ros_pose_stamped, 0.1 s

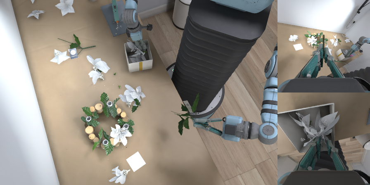R 173 -350 107, -9 23 -97, -90 -43 -2, 19. L 552 41 329, 10 -92 -38, -85 -27 45, 2. Camera 869 -63 1230, -35 -16 -92, -39 92 -1
right_pose: {position: {x: 0.1734, y: -0.3504, z: 0.1072}, orientation: {x: -0.840, y: 0.528, z: 0.099, w: 0.074}}
right_gripper: {position: 0.0190}
left_pose: {position: {x: 0.5523, y: 0.0407, z: 0.3288}, orientation: {x: 0.736, y: -0.382, z: 0.308, w: 0.466}}
left_gripper: {position: 0.0023}

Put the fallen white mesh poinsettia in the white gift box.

right_pose: {position: {x: 0.1726, y: -0.3502, z: 0.1079}, orientation: {x: -0.840, y: 0.528, z: 0.102, w: 0.075}}
right_gripper: {position: 0.0166}
left_pose: {position: {x: 0.5525, y: 0.0405, z: 0.3290}, orientation: {x: 0.736, y: -0.382, z: 0.308, w: 0.467}}
left_gripper: {position: 0.0004}
